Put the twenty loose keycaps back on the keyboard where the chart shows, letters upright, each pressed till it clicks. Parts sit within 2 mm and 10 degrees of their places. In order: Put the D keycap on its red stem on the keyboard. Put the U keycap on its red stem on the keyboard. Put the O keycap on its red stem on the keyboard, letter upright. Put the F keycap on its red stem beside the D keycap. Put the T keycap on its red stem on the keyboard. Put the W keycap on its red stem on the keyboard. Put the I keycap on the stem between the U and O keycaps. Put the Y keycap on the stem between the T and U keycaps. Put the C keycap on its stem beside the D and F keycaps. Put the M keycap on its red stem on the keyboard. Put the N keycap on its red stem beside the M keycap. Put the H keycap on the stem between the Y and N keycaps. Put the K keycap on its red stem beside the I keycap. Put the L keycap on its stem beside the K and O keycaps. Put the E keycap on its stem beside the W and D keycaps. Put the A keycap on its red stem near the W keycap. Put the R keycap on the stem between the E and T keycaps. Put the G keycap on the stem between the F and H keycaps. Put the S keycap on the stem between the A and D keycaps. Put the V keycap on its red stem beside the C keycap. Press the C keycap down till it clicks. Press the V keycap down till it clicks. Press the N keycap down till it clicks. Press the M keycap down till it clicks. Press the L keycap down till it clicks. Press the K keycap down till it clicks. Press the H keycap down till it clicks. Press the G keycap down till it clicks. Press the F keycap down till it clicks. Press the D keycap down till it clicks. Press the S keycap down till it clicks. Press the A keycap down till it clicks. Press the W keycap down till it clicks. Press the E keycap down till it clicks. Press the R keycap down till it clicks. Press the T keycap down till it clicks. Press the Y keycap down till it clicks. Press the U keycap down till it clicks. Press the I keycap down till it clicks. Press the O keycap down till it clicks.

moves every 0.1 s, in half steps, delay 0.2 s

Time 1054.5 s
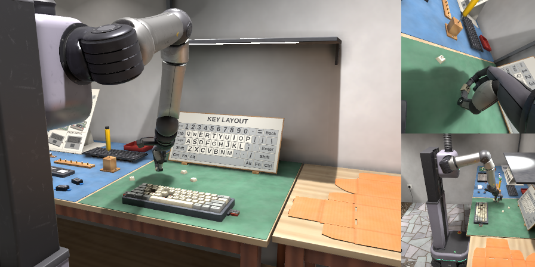C513 R467597527499600500479500598005t514525591i515551592m505536557r491534550e482482486

R528500381498560498500
R527502389498556498500
R523502398500552498500
R518506418500540498500
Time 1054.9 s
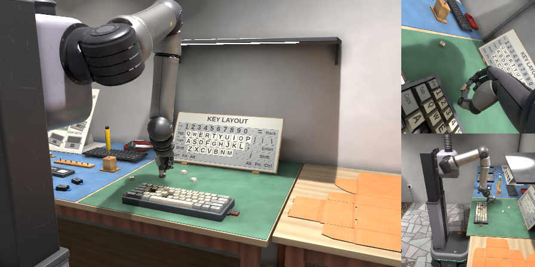C513 R472596508500600500514500599005t514525591i515550592m505536557r491534550e479480486

R512510439500530500500
R506514464498518500500
R503512484
R499510494
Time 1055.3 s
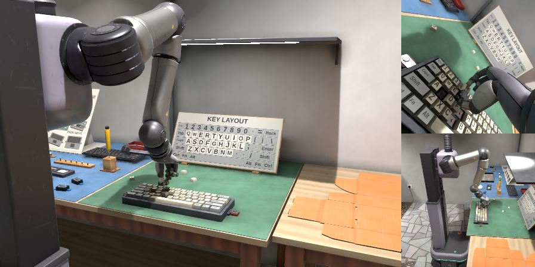C513 R475597494500600500536500593005t514525591i515550592m505536556r491534550e481483487

hold
hold
hold
hold
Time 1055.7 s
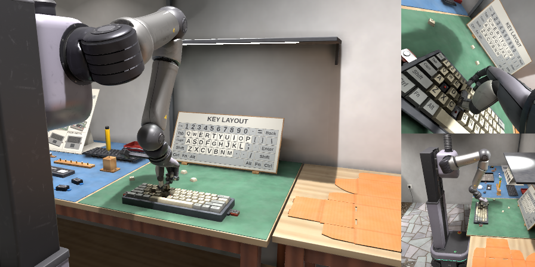C513 R476598493500600500538500592005t514525591i515550592m505536556r491534550e481484487

R498506500
R498510500500502500500
R498510500
R498510500
hold
Rt501502499i501497498m500501499r500501499
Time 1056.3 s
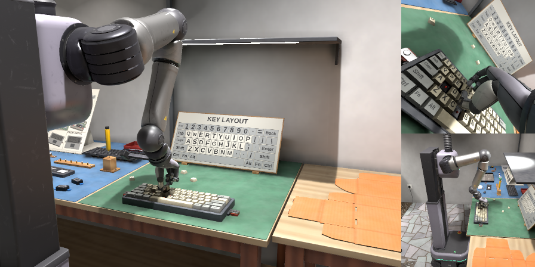C513 R475599493500600500539500592005t514525591i515550592m505536556r491534550e481486487

Rt500501500i500499500m500500499r500501500
Rt500499500i500501500m500499500r500499500
Rt499498500i499503500m500499501r500499501
Rt499496501i499504500m500500501
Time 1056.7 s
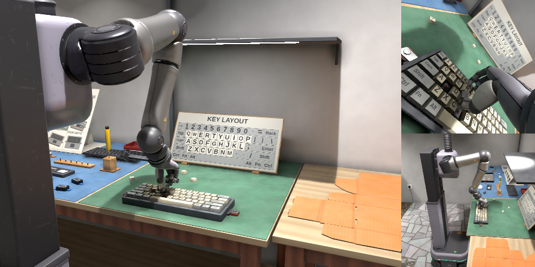C513 R475599493500600500539500592006t514525591i515550592m505537556r491535550e481486487

Rt500497500
Rt501500500i500503500m500500503r500500502
Rm500500503r500500503
Rm500500504r500500503
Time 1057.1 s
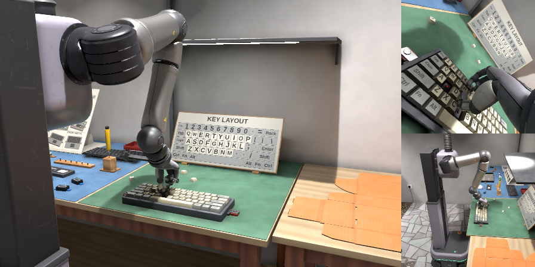C513 R475599493500600500539500592011t514522591i514554592m505536557r491534550e481486487

Rt500501499r500500503
Rm500500502
hold
Rm500500501
hold
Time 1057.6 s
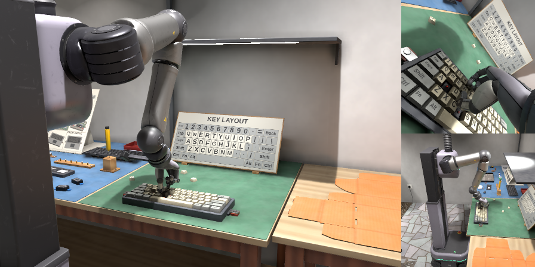C513 R475599493500600500539500592010t515524590i515556592m505536562r491534555e481486487

hold
R498496500
R500490502500502500500t500498500i500501499
R508486515500506500500
R517486533500512500500
R532488562500520500500
R544492588500528500500
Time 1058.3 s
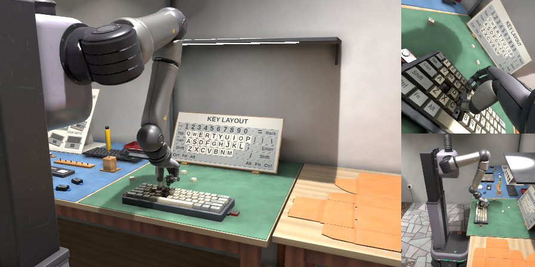C513 R476598494500600500540500592011t515522590i515556591m505536562r491534555e481484487

R558498613500534500500
R564504626500538498500
R566510627500538498500
R559516617502536500500
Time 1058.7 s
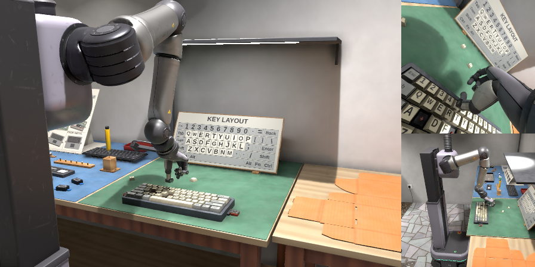C513 R484597509500600499555501584012t515522590i515557591m505536562r491534555e479480486

R545516595502530500500
R533514572502522500500e480530513
R517512541e495522507
R509510520e510514502
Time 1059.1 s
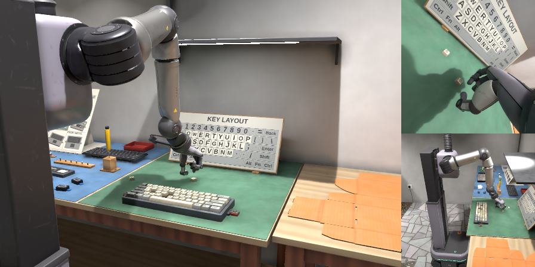C513 R494599527500600499570501571012t515522590i515557591m505536562r491534555e474485489

R501508504e510508500
Re506502499
hold
hold
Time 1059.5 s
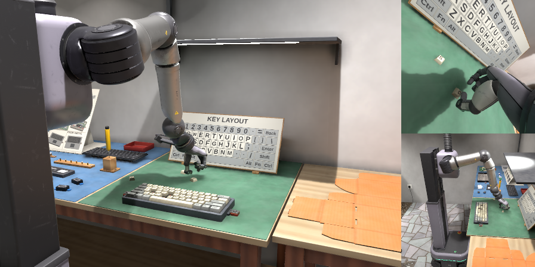C513 R495600531500600500573500569012t515522590i515557591m505536562r491534555e475487489

R498502500500502500500
hold
hold
hold
hold
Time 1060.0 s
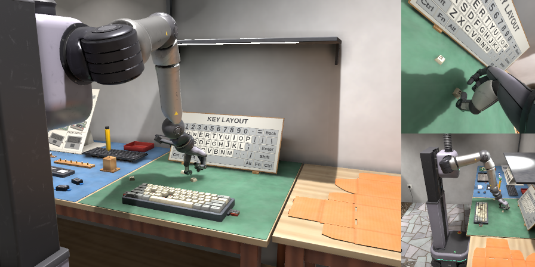C513 R495600531500600500573500568012t515522590i515557591m505536562r491534555e475488490

R497512495
R493522495
R493530495
R496530497
R498526498
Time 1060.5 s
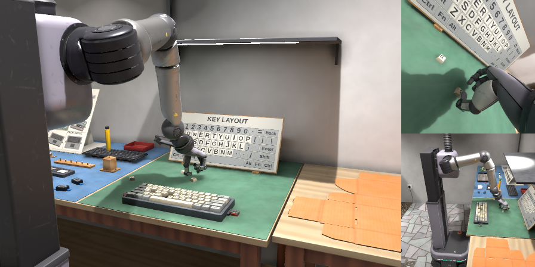C513 R495602531500600500573500568012t515522590i515557591m505536562r491534555e475489490

R500520500t500504500i500496500
Rt500505500
Ri500496500
Ri501495500
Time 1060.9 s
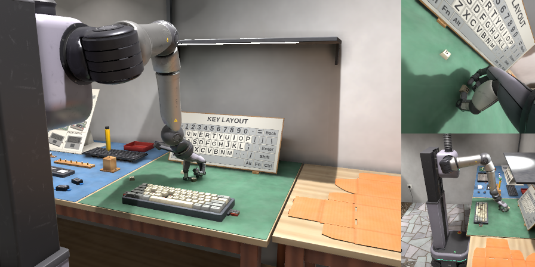C513 R495606531500600500573500568011t515522590i515556591m505536562r491534555e475493490

R498502498
Rt500497500i500499500
Rt500500499i500498499m500500499
Rt500501499m500500498r500500498
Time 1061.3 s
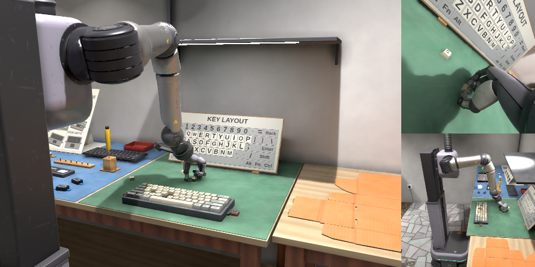C513 R495607531500600500573500568005t515526590i515552592m505536562r491534555e475493490

Rt500503499i500497499m500500497
Rm500500497r500500498
Rm500500497r500500498
Rr500500498
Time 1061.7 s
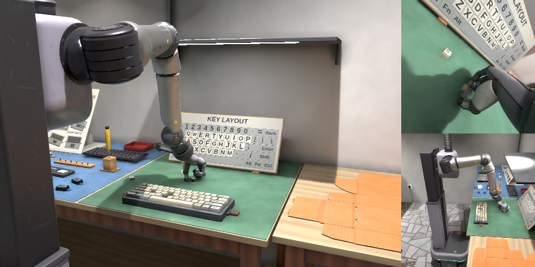C513 R495607531500600500573500568006t514525590i515551591m506536560r491534553e475493490

Rm500500498r500500498
Rm500501498r500501498
hold
R498498500
R498494500
R497482493500492500500
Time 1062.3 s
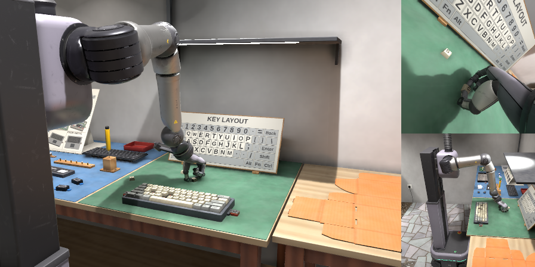C513 R495607531500600500573500568006t514525590i515551592m506537556r491535550e475493490

R495466483500478500500
R490458464500454500500
R479458444500428500500
R472464426500406500500
